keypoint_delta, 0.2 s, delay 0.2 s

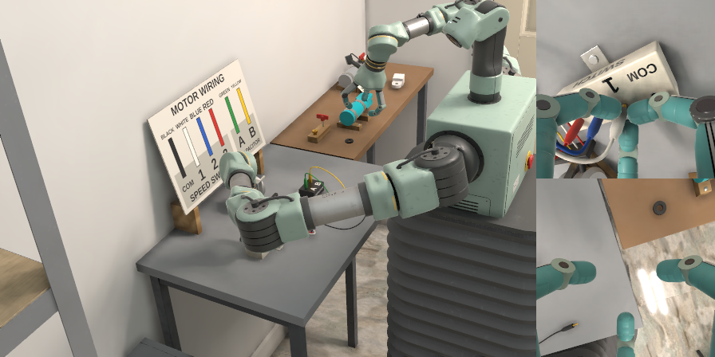R 201 886 1833, -23 94 25, 96 17 24, 60, tips 0 -37 139, 33 19 140, -33 19 139. L -118 1038 1428, 11 98 18, -50 21 -84, 10, tips 0 11 129, 13 -6 132, -13 -5 132. Base. Camera 1076, -5 52 85, 100 9 0

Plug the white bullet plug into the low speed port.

R501500501504501500495500498t500500500i500500500m500500500 L514492522471499453476512462t500503501i500499500m499499500 B500500500
